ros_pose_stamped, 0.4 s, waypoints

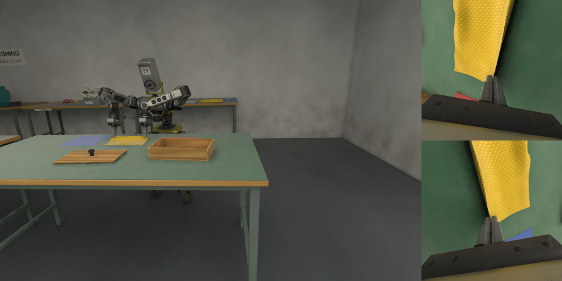R 544 -28 831, 28 9 -96, 92 26 30, 3. L 482 190 831, 29 8 -95, -92 -26 -30, 2. Base. Camera 1744 1167 1230, -90 -35 -28, -35 94 -3
right_pose: {position: {x: 0.5438, y: -0.0284, z: 0.8315}, orientation: {x: 0.596, y: 0.789, z: 0.121, w: 0.088}}
right_gripper: {position: 0.0028}
left_pose: {position: {x: 0.4815, y: 0.1896, z: 0.8310}, orientation: {x: -0.787, y: 0.598, z: -0.092, w: 0.121}}
left_gripper: {position: 0.0024}
base: {forward: 0.0000, left: 0.0000, turn_left: 0.000}

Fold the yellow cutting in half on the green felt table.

right_pose: {position: {x: 0.5350, y: -0.0308, z: 0.8244}, orientation: {x: 0.596, y: 0.789, z: 0.120, w: 0.087}}
right_gripper: {position: 0.0054}
left_pose: {position: {x: 0.4732, y: 0.1875, z: 0.8241}, orientation: {x: -0.787, y: 0.598, z: -0.091, w: 0.120}}
left_gripper: {position: 0.0000}
base: {forward: 0.0000, left: 0.0001, turn_left: 0.000}
